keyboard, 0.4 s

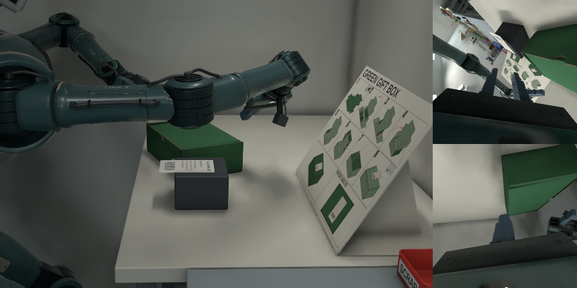R 78 349 1331, -42 65 63, -84 -1 -54, 0. L -137 335 1292, 58 26 -77, 65 42 63, 32. Base. Camera 487, 1 30 95, 100 -2 0

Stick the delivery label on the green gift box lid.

R> r15 s15 k18 e4 l11 L> a13 f1 s55 k20 q11 j20 x10
